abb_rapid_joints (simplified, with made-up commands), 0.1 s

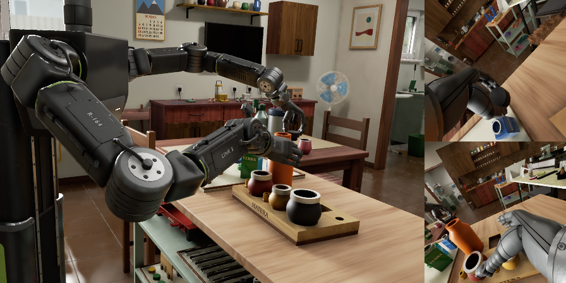R joints 51 26 -62 101 45 -36 86, 542 88 197, -9 88 -47, 100 8 -4, 81, tips 12 -16 100, 18 95 101, 3 96 102, -11 96 99, -23 94 81. L joints 105 59 -117 84 65 -56 65, 619 411 192, 1 0 -100, -88 -47 -1, 38, tips 12 -13 104, 20 -63 105, 6 -64 105, -8 -34 48, -18 -34 44. Torso joints 798. Base. Camera 479 -873 426, -11 97 -21, 99 12 4
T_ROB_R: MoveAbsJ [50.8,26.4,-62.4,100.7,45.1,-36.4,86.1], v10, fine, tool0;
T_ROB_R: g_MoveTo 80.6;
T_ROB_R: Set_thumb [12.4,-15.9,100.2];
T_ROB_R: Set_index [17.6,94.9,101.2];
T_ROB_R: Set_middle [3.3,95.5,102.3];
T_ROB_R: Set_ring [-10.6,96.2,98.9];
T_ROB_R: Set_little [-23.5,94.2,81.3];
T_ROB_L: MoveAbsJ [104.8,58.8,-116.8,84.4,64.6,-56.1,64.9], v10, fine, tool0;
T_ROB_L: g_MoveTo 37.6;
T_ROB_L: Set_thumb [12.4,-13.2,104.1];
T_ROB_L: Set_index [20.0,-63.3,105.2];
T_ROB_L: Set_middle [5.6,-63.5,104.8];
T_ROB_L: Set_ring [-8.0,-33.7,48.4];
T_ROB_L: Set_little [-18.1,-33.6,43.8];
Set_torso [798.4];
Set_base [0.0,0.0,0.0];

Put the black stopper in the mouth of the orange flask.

T_ROB_R: MoveAbsJ [50.8,14.1,-65.5,83.4,46.8,-22.2,82.3], v800, fine, tool0;
T_ROB_R: Set_thumb [12.4,-16.1,100.1];
T_ROB_R: Set_index [17.5,95.0,101.1];
T_ROB_R: Set_middle [3.3,95.7,102.2];
T_ROB_R: Set_little [-23.8,94.2,81.2];
T_ROB_L: MoveAbsJ [110.6,58.4,-114.8,95.0,65.5,-65.4,68.9], v500, fine, tool0;
T_ROB_L: g_MoveTo 22.8;
T_ROB_L: Set_thumb [14.2,-31.2,100.4];
T_ROB_L: Set_index [19.0,-54.4,103.5];
T_ROB_L: Set_middle [5.5,-55.6,102.4];
T_ROB_L: Set_ring [-8.1,-33.8,48.3];
T_ROB_L: Set_little [-17.9,-34.1,43.3];
